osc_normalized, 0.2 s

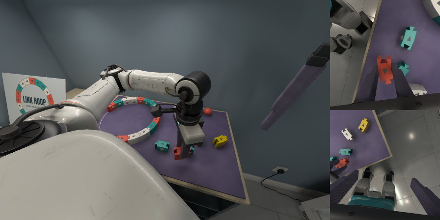R 371 -42 336, 0 0 -100, 0 -100 0, 128. L 325 174 112, 0 0 -100, 55 84 0, 32. Base. Head 46 40. Camera 129 61 490, 53 55 -64, 72 -70 0

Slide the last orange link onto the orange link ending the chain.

[0.000, 0.000, 0.000, 0.000, 0.000, 0.000, -1.00, 0.133, 0.203, 0.014, -0.003, -0.001, 0.428, 0.67, 0.000, 0.000, 0.000, 0.000, 0.000]
